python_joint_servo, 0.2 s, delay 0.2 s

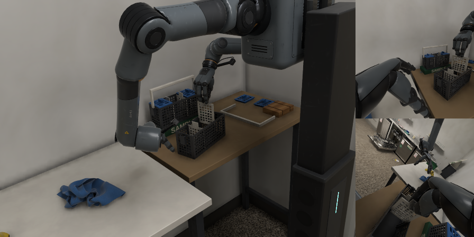R joints 26 34 -49 112 72 -67 -46, 404 35 200, -3 11 -99, -25 96 11, 0, tips 17 39 123, 24 52 125, 6 51 124, -14 43 57. L joints 1 100 -68 101 -130 -46 -126, 314 349 178, 21 -61 -77, -95 6 -31, 96, tips 17 13 122, 29 -106 123, 6 -107 125, -18 -107 121. Torso joints 910. Camera -555 944 741, 71 -56 -42, -65 -76 -10
right.servo_j([0.458, 0.586, -0.862, 1.957, 1.264, -1.178, -0.809])
right.gripper.move(0.000)
right.move_thumb(0.017, 0.039, 0.123)
right.move_index(0.024, 0.052, 0.125)
right.move_middle(0.006, 0.051, 0.124)
right.move_ring(-0.014, 0.043, 0.057)
left.servo_j([0.021, 1.739, -1.187, 1.761, -2.263, -0.799, -2.194])
left.gripper.move(0.096)
left.move_thumb(0.017, 0.013, 0.122)
left.move_index(0.029, -0.106, 0.123)
left.move_middle(0.006, -0.107, 0.125)
left.move_ring(-0.018, -0.107, 0.121)
torso.move(0.910)

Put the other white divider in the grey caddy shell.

right.servo_j([0.452, 0.579, -0.872, 1.932, 1.259, -1.163, -0.832])
right.move_thumb(0.023, 0.076, 0.102)
right.move_index(0.022, 0.030, 0.113)
right.move_middle(0.006, 0.033, 0.112)
left.servo_j([0.022, 1.739, -1.187, 1.761, -2.264, -0.798, -2.193])
